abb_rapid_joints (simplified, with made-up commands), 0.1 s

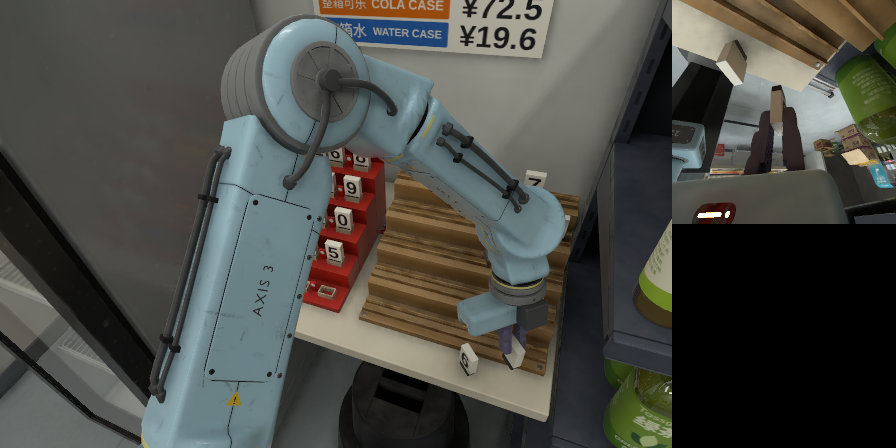R joints -6 43 -40 110 6 48 86, 467 -215 102, -20 -17 -96, 65 -76 0, 11. Torso joints 576. Base. Camera 78 -176 678, 63 36 -69, 40 -91 -11
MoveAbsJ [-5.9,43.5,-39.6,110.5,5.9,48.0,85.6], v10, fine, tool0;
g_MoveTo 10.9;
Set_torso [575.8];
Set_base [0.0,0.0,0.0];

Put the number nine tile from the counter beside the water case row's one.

MoveAbsJ [-9.4,39.4,-37.5,115.3,2.8,41.3,79.5], v200, fine, tool0;
g_MoveTo 7.0;
Set_base [0.0,-0.1,0.0];
